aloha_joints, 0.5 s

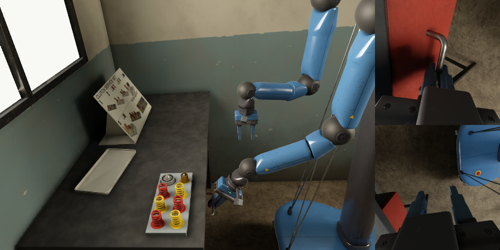R joints -25 0 104 0 -105 115, 402 -65 848, 0 0 -100, -100 -1 0, 46. L joints 0 2 67 0 -30 -89, 558 216 710, 64 0 -77, -77 -1 -64, 10. Torso joints 725. Base. Camera 505 1082 1545, 12 -87 -48, -99 -8 -9
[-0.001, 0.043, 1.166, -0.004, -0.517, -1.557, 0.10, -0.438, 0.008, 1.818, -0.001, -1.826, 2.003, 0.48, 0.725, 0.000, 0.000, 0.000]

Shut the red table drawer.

[-0.002, 0.050, 1.158, -0.007, -0.520, -1.554, 0.00, -0.437, 0.009, 1.817, -0.001, -1.826, 2.002, 0.48, 0.725, 0.000, 0.000, -0.001]
